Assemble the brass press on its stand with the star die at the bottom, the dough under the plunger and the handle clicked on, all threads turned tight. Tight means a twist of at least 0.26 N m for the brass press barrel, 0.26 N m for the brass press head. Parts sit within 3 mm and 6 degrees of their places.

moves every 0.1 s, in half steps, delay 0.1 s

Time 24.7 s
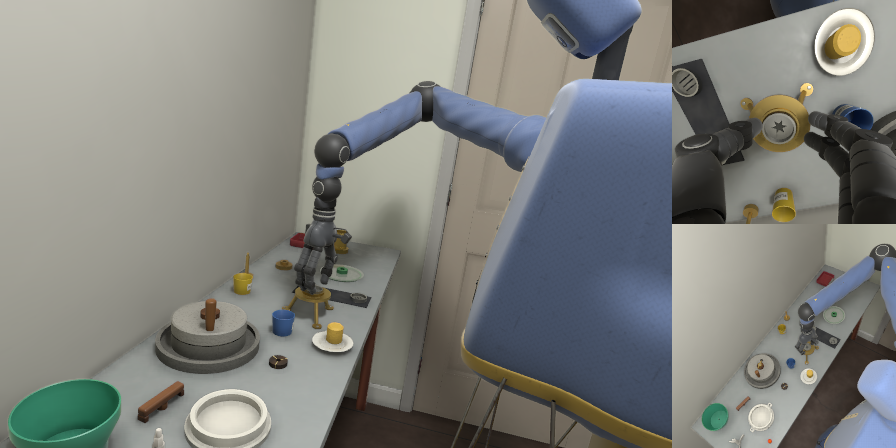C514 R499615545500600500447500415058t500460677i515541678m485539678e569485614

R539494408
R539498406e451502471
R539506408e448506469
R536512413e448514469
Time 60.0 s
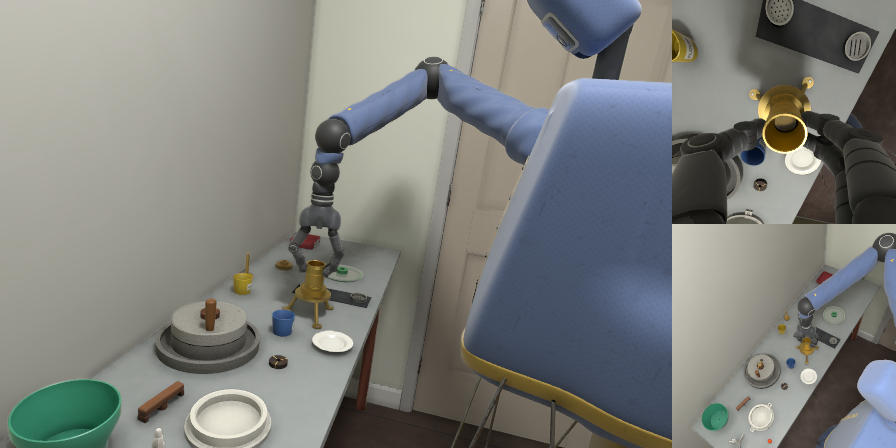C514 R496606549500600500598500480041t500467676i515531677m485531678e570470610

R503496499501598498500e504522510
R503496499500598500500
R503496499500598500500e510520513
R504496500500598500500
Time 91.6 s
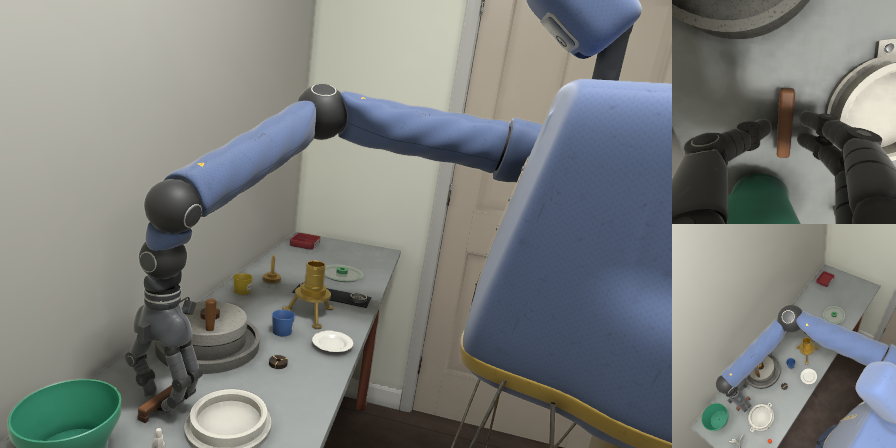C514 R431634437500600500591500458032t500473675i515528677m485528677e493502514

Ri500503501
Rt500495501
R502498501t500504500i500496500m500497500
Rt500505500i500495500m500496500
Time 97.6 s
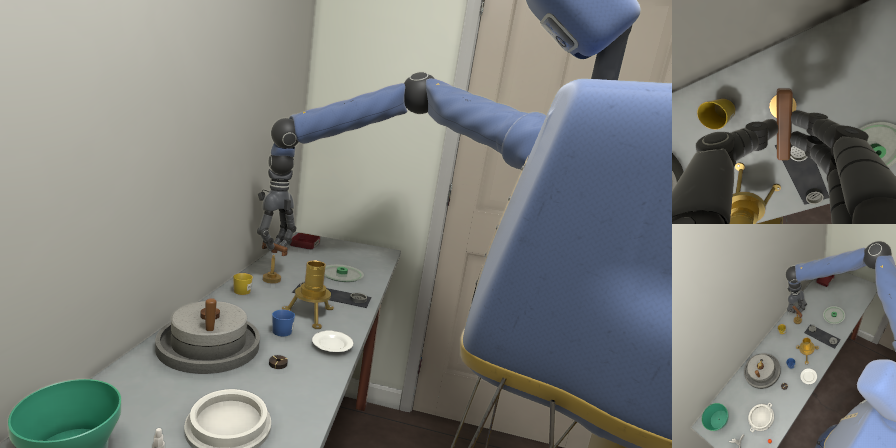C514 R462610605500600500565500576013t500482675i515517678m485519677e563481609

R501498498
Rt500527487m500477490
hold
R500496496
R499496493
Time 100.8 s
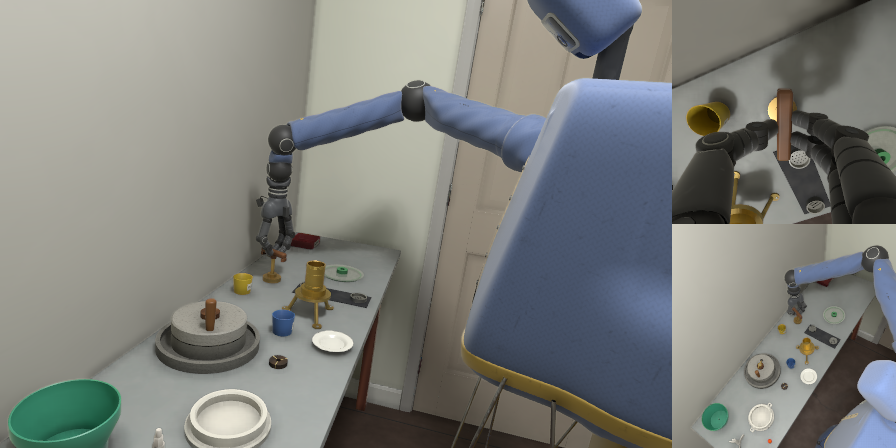C514 R462615604501600503564497576013t500482675i515517677m485519677e561487610

hold
hold
hold
hold
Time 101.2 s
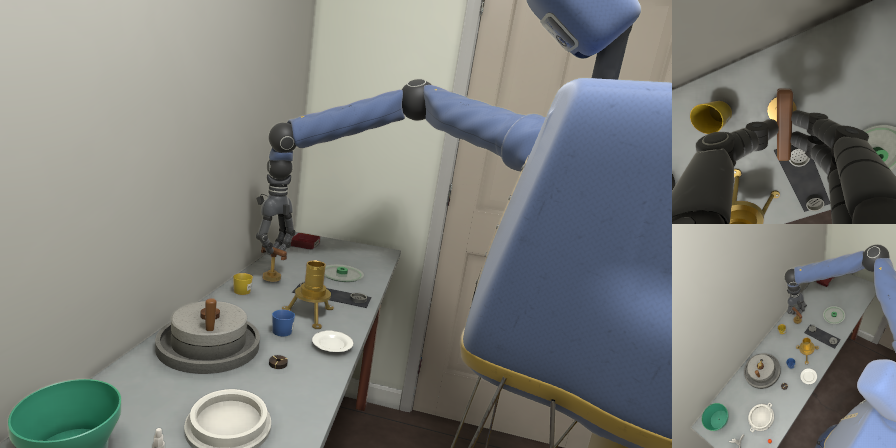C514 R462613604500600503564497576013t500482675i515517678m485519677e562486610

R501486498
R502472494
R507450488
R515434476500496500500
R524422458500484500500
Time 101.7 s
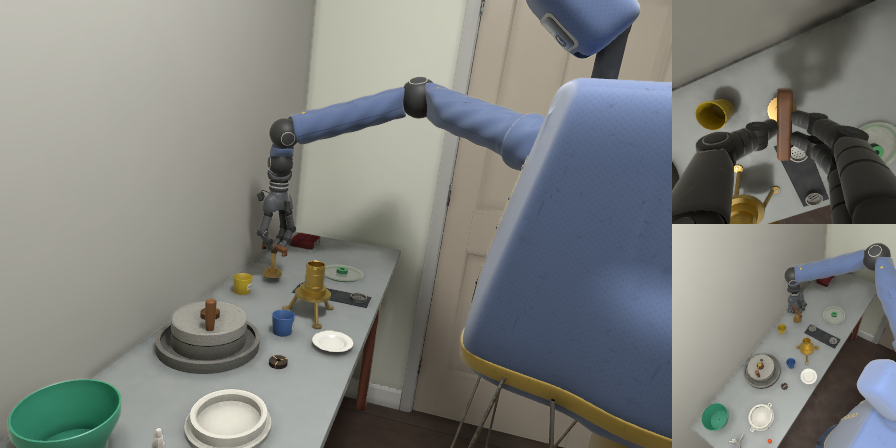C514 R463607603500600503564497577013t500482675i515517678m485519677e565481611

R536420441501468498500
R542424431501452498500
R547430424500442500500
R549438419498436499500e532450496
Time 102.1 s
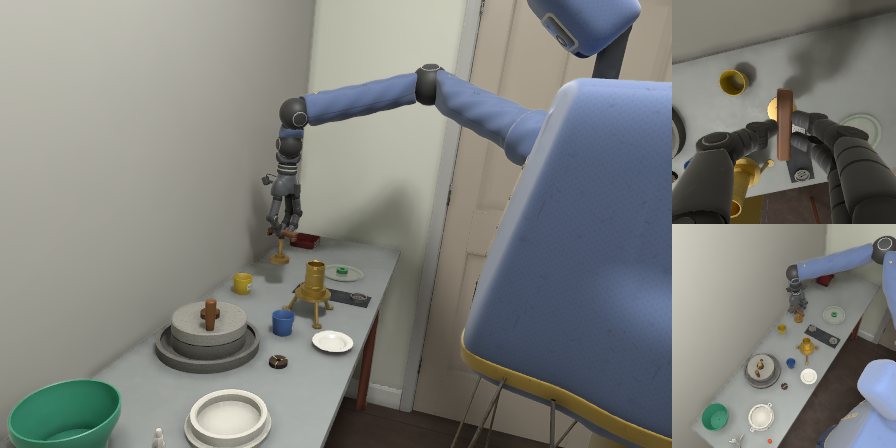C514 R469593593499600504546497588013t500482675i515517678m485519677e570473611

R550442417499436497500
R550442417499436497500
R551442415499436497500
R553444416499434497500
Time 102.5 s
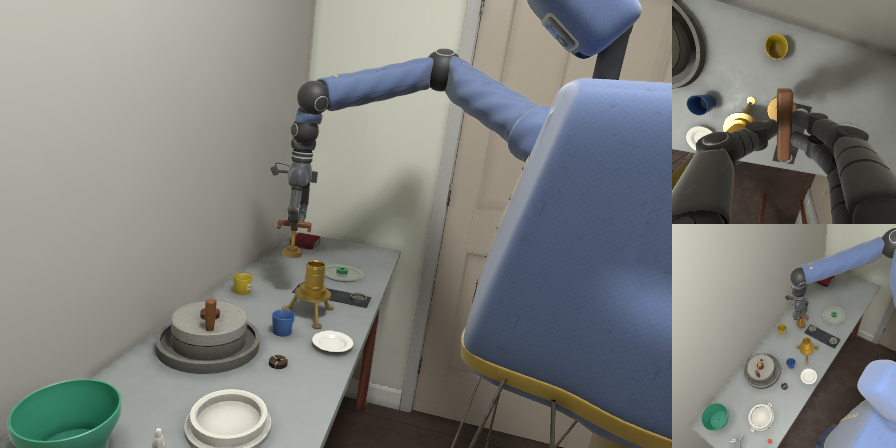C514 R479581576498600504502496600013t500482675i515517678m485519677e578462610

R553448416498436499500e525462491
R550456417498446499500e519468491
R546468422499458497500e512474492
R537490437499476497500e502490494
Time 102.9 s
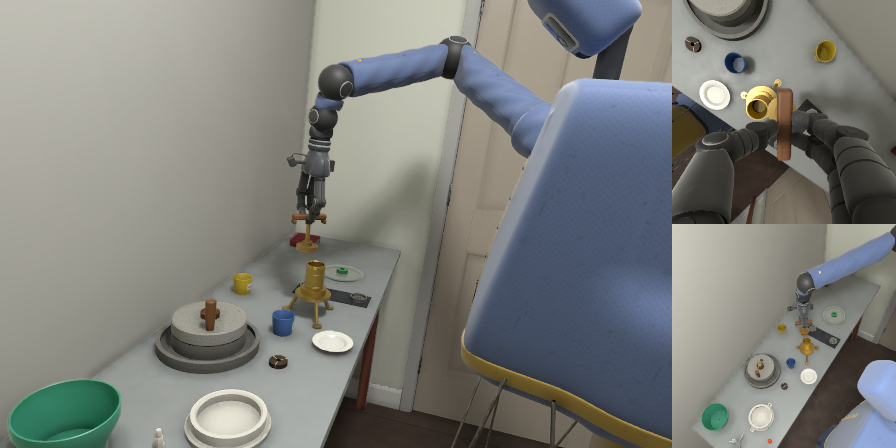C514 R492570557496600503455496589013t500482675i515517678m485519677e583451607

R526510454498488499500e496506500
R513520473498496499500e493514506
R505520487e493516506
R502512494e498514506
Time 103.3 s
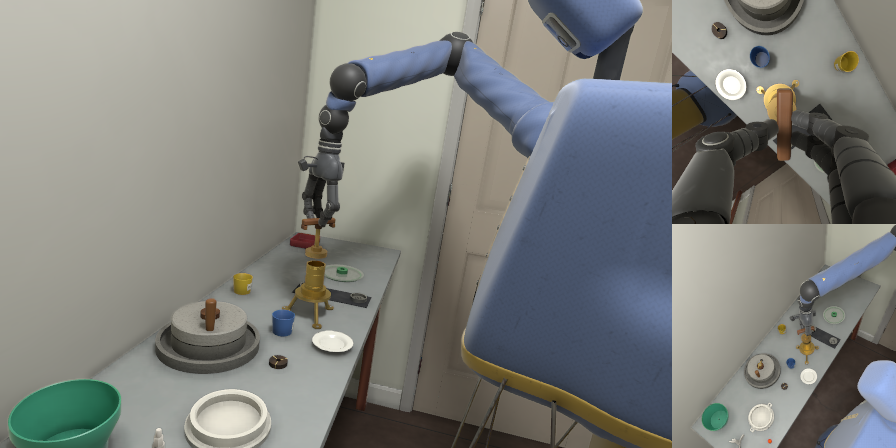C514 R496573549496600502448496585013t500482675i515517678m485519677e582452607

R502500496e500508504
Re503504503
hold
hold
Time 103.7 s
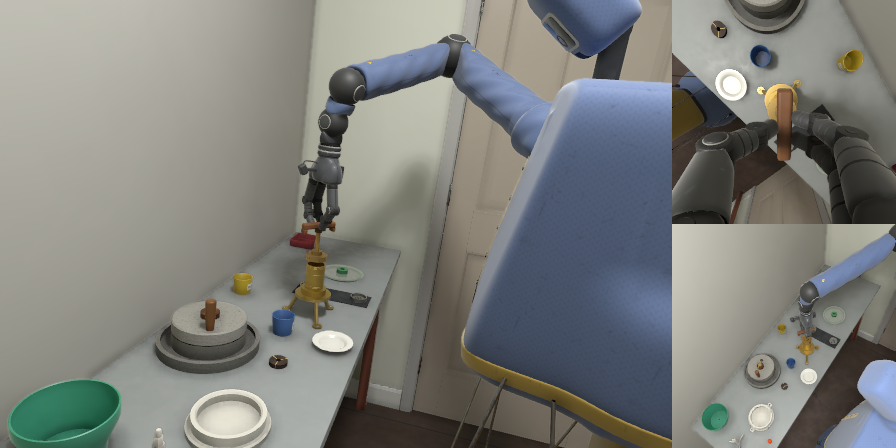C514 R496574549497600502448497585013t500482675i515517678m485519677e582453607

R501496498
R503504497
R507510494
R505514493501500503500
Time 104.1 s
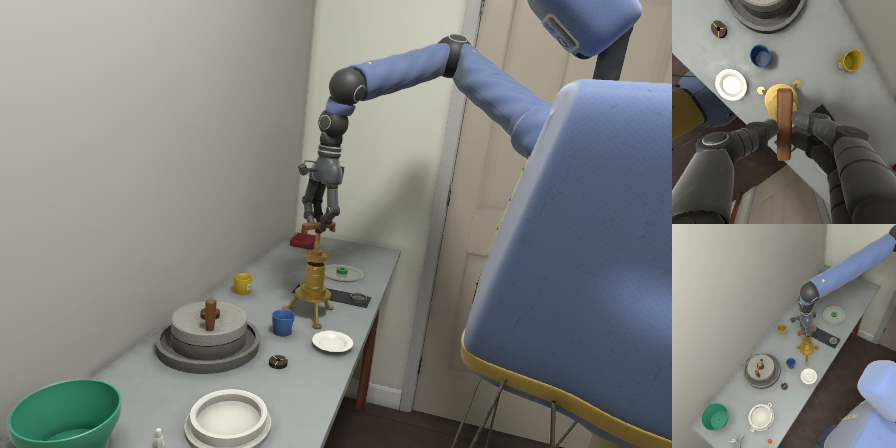C514 R496574549497600502448497585013t500482675i515517678m485519677e582453607

R502516494
R502518496501500503500
R502522496503500503500
R502526496
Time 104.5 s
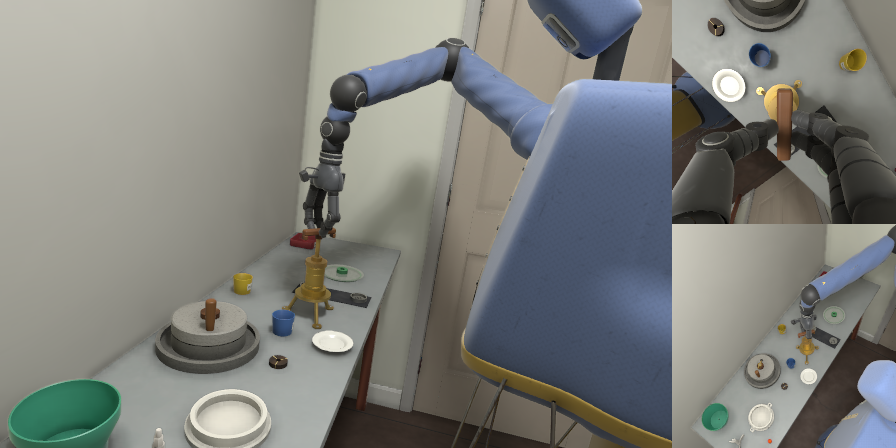C514 R497579548495600503448495585013t500482675i515517678m485519677e581456608

R502528496
R501524498e492514503
R501518498
R502506496
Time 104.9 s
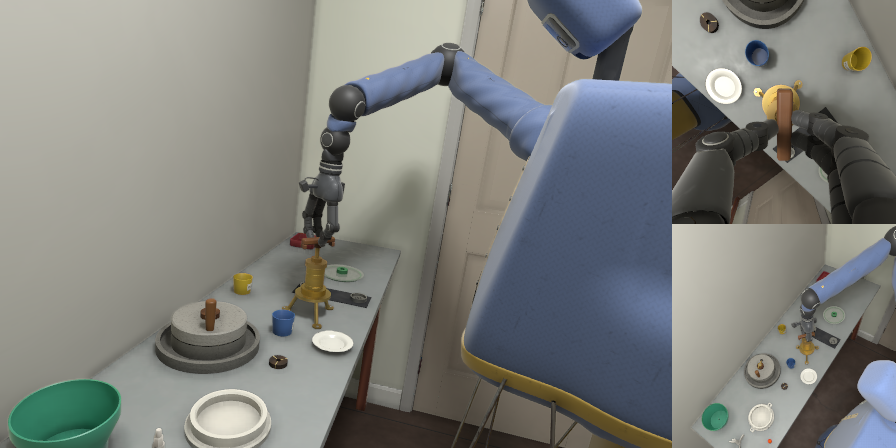C514 R497586549494600504448494585013t500482675i515517678m485519677e578459609

hold
hold
hold
R501498498t500514494i500487495m500489496
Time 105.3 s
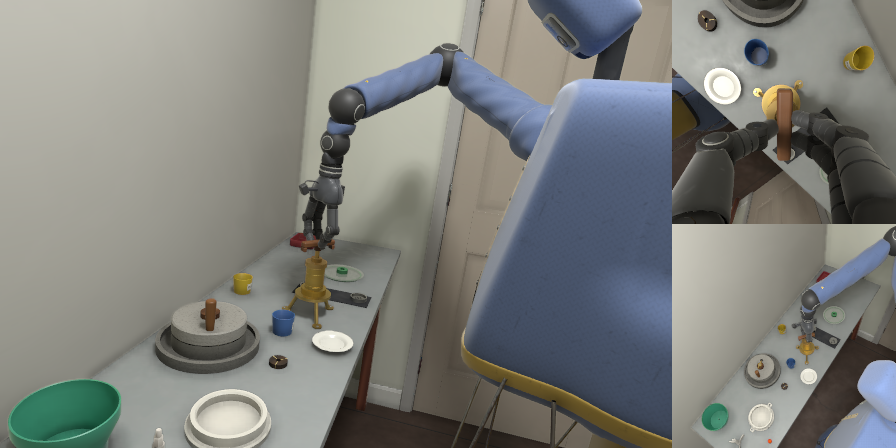C514 R497586548494600503448494585013t500482675i515517678m485519677e579459609

R501498498499500497500t500499500i500499500m500499500
R499498497498500495500t500499500i500501500m500501500
R499498497498500495500t500498500i500503500m500503500
R499498497497500497500t500498500i500504500m500504500
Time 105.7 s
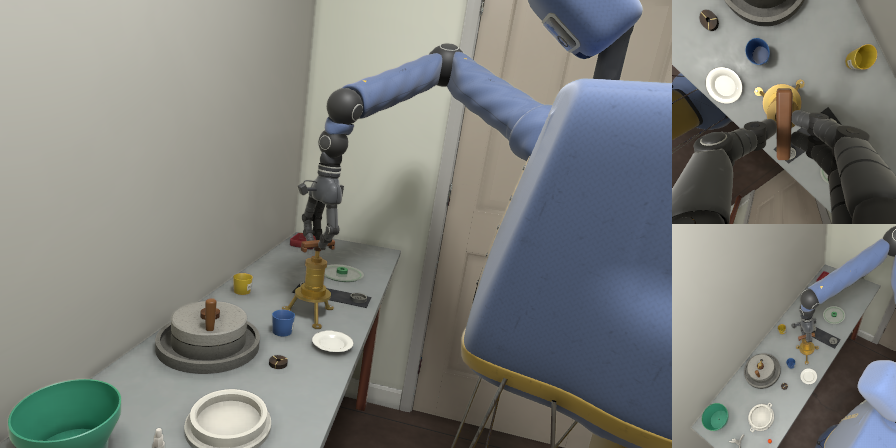C514 R497586548496600502448496585017t500480676i515519678m485520677e578459609

R502498496497500497500t500492500i500510500m500509500
R502504496498500495500t500482501i500518500m500517501
R501512498t500476501i500524500m500523501
R499518497499500497500t500480501m500517501
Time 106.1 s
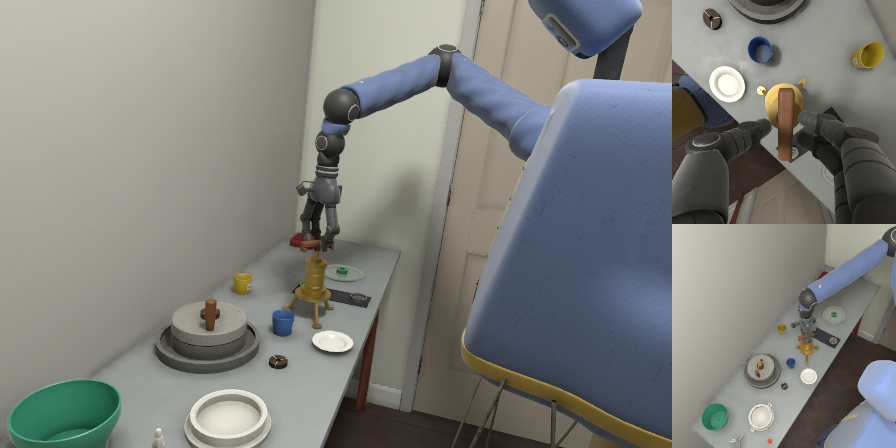C514 R497588548500600500448500585049t500464676i515535678m485536678e577461609

R502522496m500510500
R502524496
R502524496m500502500
R500522496
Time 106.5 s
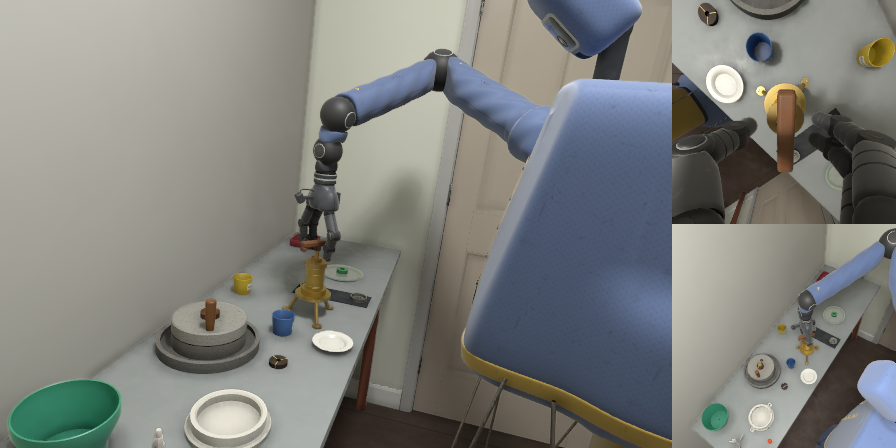C514 R497593548500600500448500585071t500452677i515546678m485546678e575464609

R502524496
R501524498
R501522498
R502518496e495510502
